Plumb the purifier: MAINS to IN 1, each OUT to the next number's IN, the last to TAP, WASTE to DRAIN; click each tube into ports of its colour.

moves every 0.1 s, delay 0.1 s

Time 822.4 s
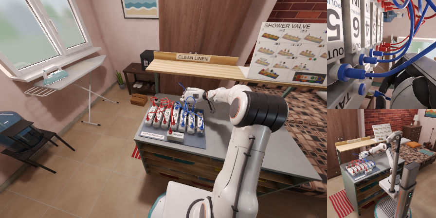C544 R548645434485559580401493486000t525552654i527578656m509564589r486561579l468559572e564555304 E514543

hold
hold
hold
R508498496
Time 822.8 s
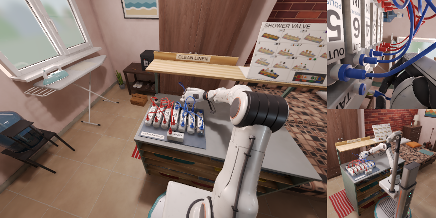C544 R548645433485559580401493486000t525552654i527578656m509564589r486561579l468559572e564555304 E514543

R517498493501500499500
R526498490502500499500
R531498489503500499500
R538497488503501500500
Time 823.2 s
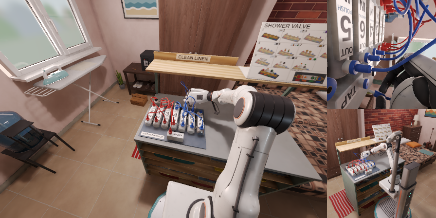C544 R559645430486557581401495486000t525552654i527578656m509564589r486561579l468559572e568554302 E514543

R540496487503501502500
R541495486504502505500
R542494486504502507500
R541493484504502507500
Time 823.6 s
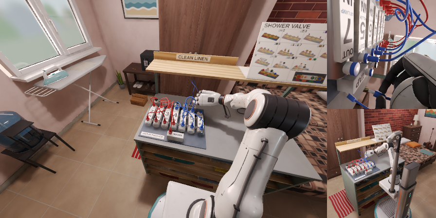C544 R574643425485552584401490488000t525552654i527578656m509564589r486561579l468559572e573555300 E514543

R539492482505503507500
R533490477505504507500
R527487471506506507500
R522485467506506506500
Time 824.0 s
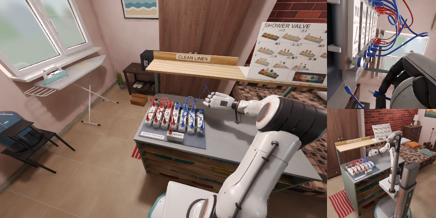C544 R589639417483544588402480491000t525552654i527578656m509564589r486561579l468559572e581556297 E514543

R518484466506506506500
R516483465506506506500
R512483464505506506500
R507481462505506504500
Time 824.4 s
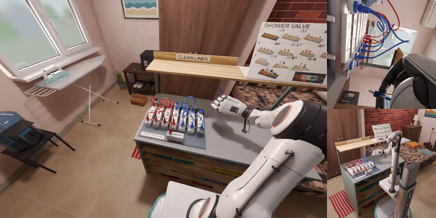C544 R598632402489534593404472499000t525552654i527578656m509564589r486561579l468559572e582551288 E514543

R501480462504505503500
R497481465503504502500
R495484469503504502500
R495487475502503502500
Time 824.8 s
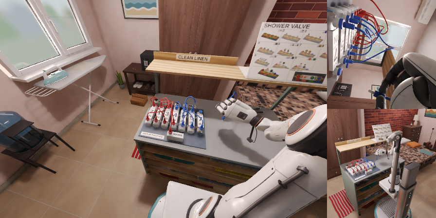C544 R599623387495528596406468505000t525552654i527578656m509564589r486561579l468559572e576544276 E514543

R495490481502502501500
R497494489
R498498497
hold
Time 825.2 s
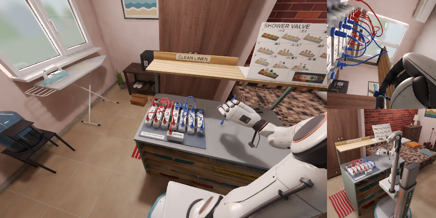C544 R598620381498525597406466507000t525552654i527578656m509564589r486561579l468559572e572541270 E514543

hold
hold
hold
hold
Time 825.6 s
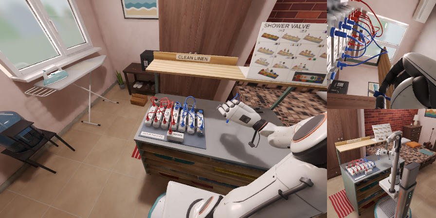C544 R598620381498526597406466507000t525552654i527578656m509564589r486561579l468559572e572541270 E514543

hold
hold
hold
hold
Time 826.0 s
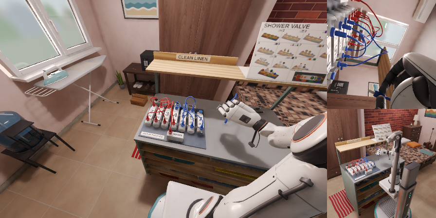C544 R598620381498526597406466507000t525552654i527578656m509564589r486561579l468559572e572541270 E514543

hold
hold
hold
hold
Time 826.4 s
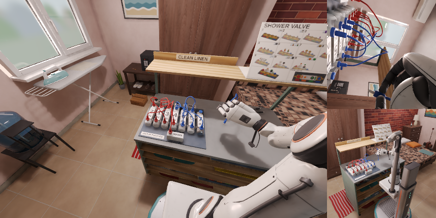C544 R598620381498526597406466507000t525552654i527578656m509564589r486561579l468559572e572541270 E514543

hold
hold
hold
hold
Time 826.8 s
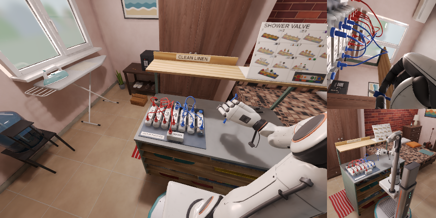C544 R598620381498526597406466507000t525552654i527578656m509564589r486561579l468559572e572541270 E514543

hold
hold
hold
hold
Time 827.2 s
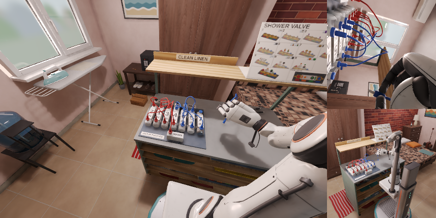C544 R598620381498526597406466507000t525552654i527578656m509564589r486561579l468559572e572541270 E514543

hold
R495504503501502500500
R491509508502503500500
R488514512504505500500
R487515514505506500500
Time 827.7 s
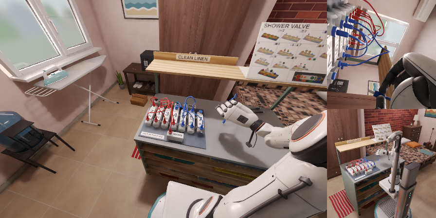C544 R595622383500524597406466509000t525552654i527578656m509564589r486561579l468559572e572542272 E514543

R485517515505507500500
R485516516505507500500
R486515519505506500500
R487513522504504500500
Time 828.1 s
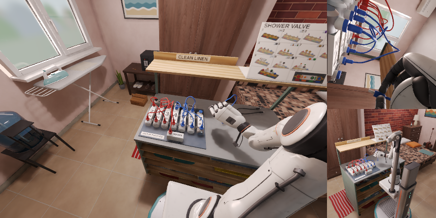C544 R591628390509517598408465515000t525552654i527578656m509564589r486561579l468559572e573543277 E514543

R487511524503503500500
R488508525502503500500
R488507526502503500500
R488506526
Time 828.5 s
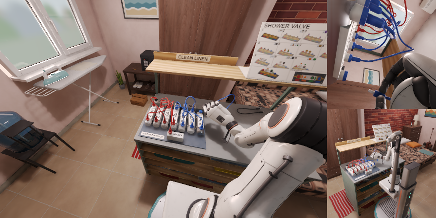C544 R586633400514513598409464518000t525552654i527578656m509564589r486561579l468559572e573547285 E514543

R489505526500499499500
R490504527498497500500
R491503526497495501500
R491503525497494500500
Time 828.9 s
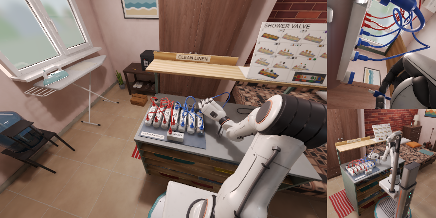C544 R581636412514513598408464518000t525552654i527578656m509564589r486561579l468559572e573550293 E514543

R490503522496493500500
R489502519495493500500
R487502514494492500500
R487501510494492499500
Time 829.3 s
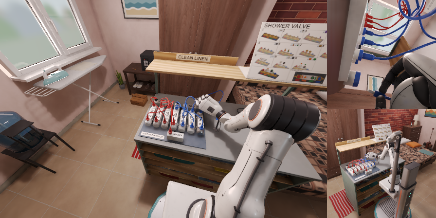C544 R575639423503520598407465510000t525552654i527578656m509564589r486561579l468559572e574554299 E514543

R488501508494492499500
R487501508494492499500
R486502507494492499500
R486502507493492499500
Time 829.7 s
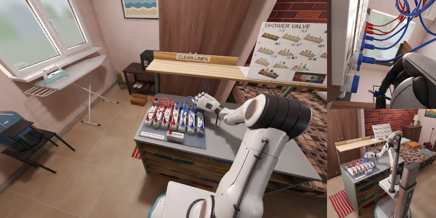C544 R569640427492529595406467502000t525552654i527578656m509564589r486561579l468559572e573556301 E514543

R487502506493493498500
R486502505494494496500
R485501503494494494500
R485501503494495494500
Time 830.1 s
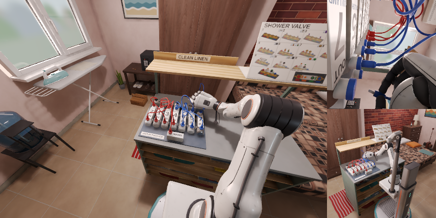C544 R563642429484539591405471495000t525552654i527578656m509564589r486561579l468559572e572556303 E514543

R486501503494495494500
R486502502494495493500
R486501502495496493500
R486501502495496492500
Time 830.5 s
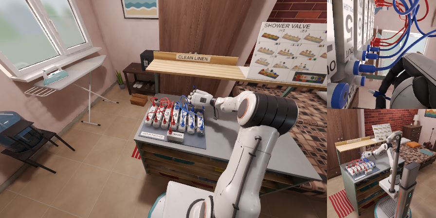C544 R557644430481548586403478491000t525552654i527578656m509564589r486561579l468559572e569556303 E514543

R486502503496497491500
R487502503497499491500
R488501502498499492500
R491500501498499493500
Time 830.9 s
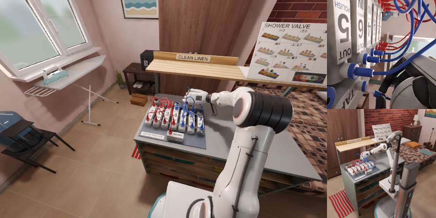C544 R551646432485556581401492487000t525552654i527578656m509564589r486561579l468559572e565555303 E514543

R493500501499499494500
R494501501499499495500
R497500500
hold
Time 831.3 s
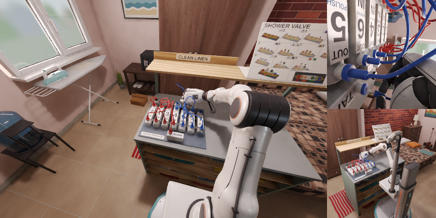C544 R549646433488559580401499486000t524552654i527578656m509564589r486561579l468559572e563554303 E514543

hold
hold
hold
hold
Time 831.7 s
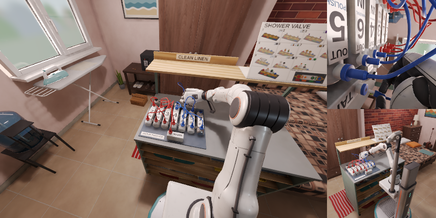C544 R548646433488559580401500485000t524552654i527578656m509564589r486561579l468559572e563554303 E514543

hold
hold
hold
R501500499500500502500
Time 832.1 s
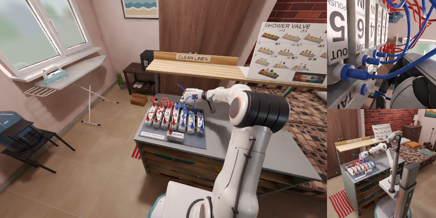C544 R548646433488559580401500485000t524552654i527578656m509564589r486561579l468559572e563554303 E514543

R501500499500500503500t503524488i504477486
R500502499t503523488i504478486
R500504499500500501500t503522489i504478487
R500505498i504479487
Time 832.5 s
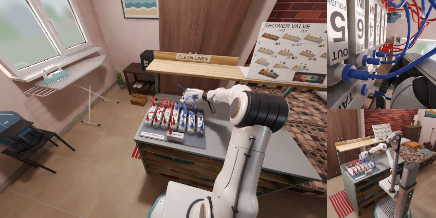C544 R548647433486559580401497485000t524552654i527578657m509564589r486561579l468559572e563555304 E514543

R501504499
R501503499t503521489
R501502499
R501502498
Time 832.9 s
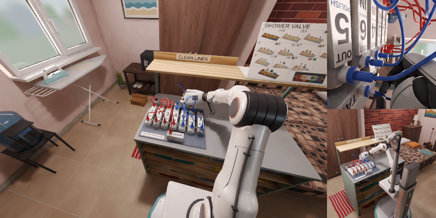C544 R548649432486559579401496486000t524552654i526578657m509564589r486561579l468559572e564555304 E514543

R501502497
R501502497
R502502496
R502503495
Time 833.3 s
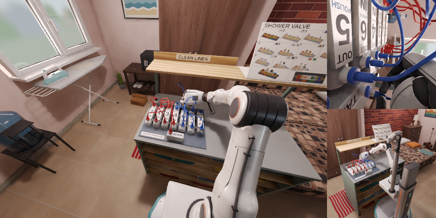C544 R549649432486559579401496486000t523552654i526578657m509564589r486561579l468559572e564555304 E514543

R501504494
R501505493i504480488
R502505493
R502505493
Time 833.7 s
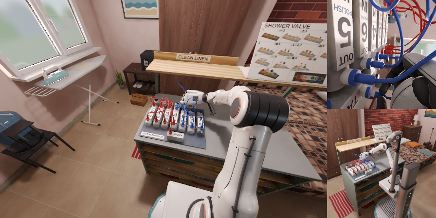C544 R549649431486559580401496486000t522552655i526579657m509564589r486561579l468559572e564554303 E514543

R502504494
R501504495
R501504495i504478487
hold
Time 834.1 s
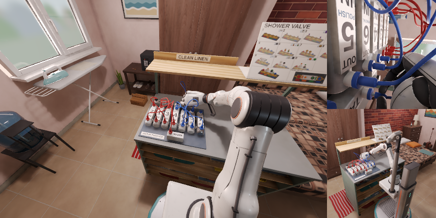C544 R549650430486559579401496486000t522552655i527579657m509564589r486561579l468559572e564554303 E514543

hold
hold
R501503497
R501505498
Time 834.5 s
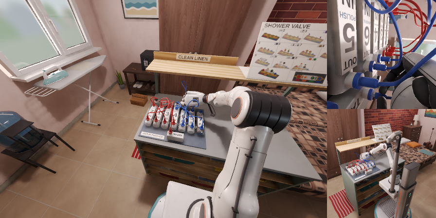C544 R549650429486559579401496486000t522552655i526579658m509564589r486561579l468559572e564554303 E514543

R501507498
R501508498
hold
hold
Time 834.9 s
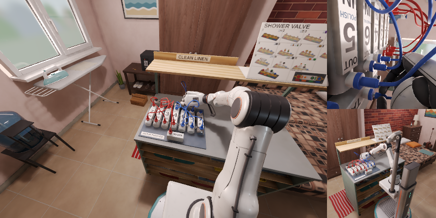C544 R549651430486559579401496486000t522552655i526579658m509564589r486561579l468559572e564554303 E514543

hold
R500503498t505519490i504481488m500500501r499500501l501500501
R500499498501500500500t504510495i502491493m500501505r500497504l501499502
R500496500501500502500t503499499i500504498m500499512r500499507l501498506
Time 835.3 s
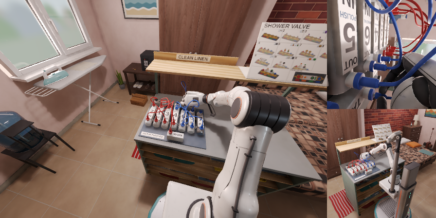C544 R549650429486560579401496486000t522552655i526579658m509564589r486561580l469559573e564554303 E514543

R501493501501500504500t502495500i499509499m499500510r500498508l501497510
R501490501501500506500t502494500i499509500m499498510
R501491502500500506500t500494500i498507500r500500503l501499506
R501495501t500498500i499503500m500499504r500500503
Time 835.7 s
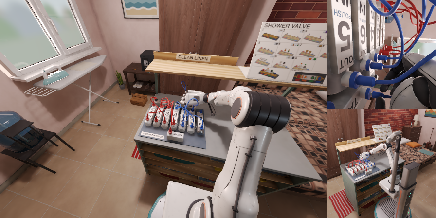C544 R549648430483559579402490486007t525547655i525587656m509562603r486558589l469556583e565555304 E514543

Ri499500500r500500503
Ri500498500
Rt500501500r500499502
hold
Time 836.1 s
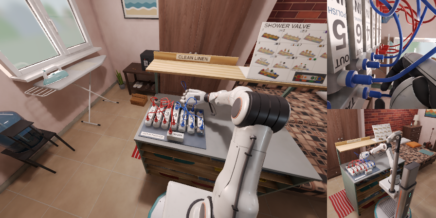C544 R549647431482559579402488486007t525546654i525588656m509562605r486558593l470556585e565555304 E514543

Rt500502500i500497500r500499502
Rt500504500i501495500
hold
Rt500503500i501495500
Rt500503500i500495500
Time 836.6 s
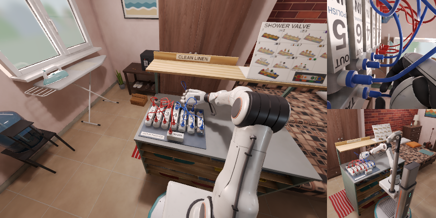C544 R549647431482559579402488486001t525550655i526583657m509562605r486557594l470556585e565555304 E514543

Ri500495500
Rt500503500i500495500
Rt500500499i500499499
Rt500503498i501495497m500500498r500500497l500500498
R500499499t500504498m500500495r500500496l501500496
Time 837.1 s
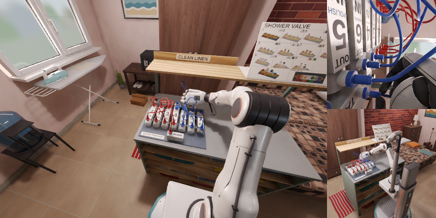C544 R549647431482559579402488486000t524551655i526580658m509562605r486557594l470556585e565555304 E514543

Rr500500496
Rm500500495r500500496l501501496
Rt501505498i501495498m500500496r500500496l501501496
Rm500500496r500501496
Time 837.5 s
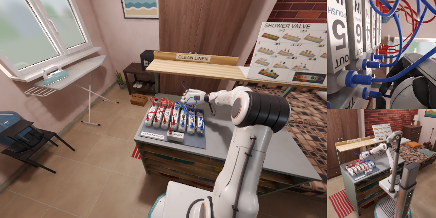C544 R549647431482559579402488486000t524551654i526579656m509562600r486557589l470556580e565555304 E514543

Rt501506498i501494498m500500496r500501496l500501497
hold
Rt500504498i500497498m500500501r499500500l501500500
Rt500501499i500502499m500498505r500498504l500500504
